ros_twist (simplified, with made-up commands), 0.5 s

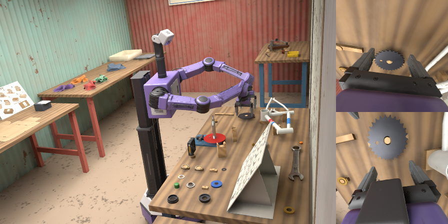R 592 69 61, 2 20 -98, 99 -13 -1, 92. L 609 209 57, -3 -21 -98, 99 -13 0, 92. Base. Camera 710 -2055 933, -28 89 -35, 96 25 -13

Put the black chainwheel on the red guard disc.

right_twist: {linear: {x: 0.000, y: 0.011, z: -0.003}, angular: {x: 0.00, y: 0.00, z: 0.00}}
right_gripper: {position: 0.092}
left_twist: {linear: {x: 0.000, y: 0.000, z: 0.000}, angular: {x: 0.00, y: 0.00, z: 0.00}}
left_gripper: {position: 0.092}
cmd_vel: {linear: {x: 0.000, y: 0.000}, angular: {z: 0.000}}
